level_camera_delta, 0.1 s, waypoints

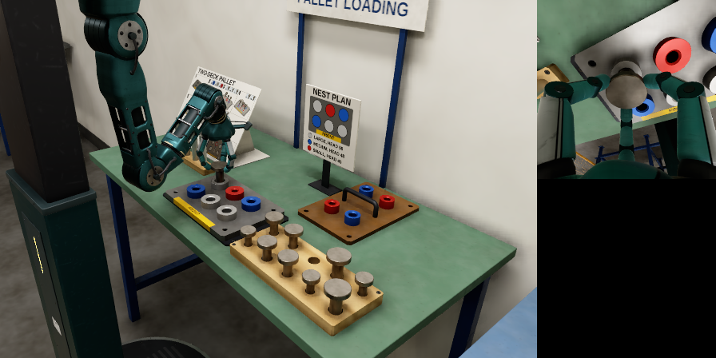R -143 594 1287, -1 100 -1, -26 -1 -97, 49, tips 0 -33 151, 29 17 152, -28 16 151. Base. Camera 1511, 1 45 90, 100 -1 0

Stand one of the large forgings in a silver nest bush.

R500507500500500500485t500522491i472483485m527484485 B499500500
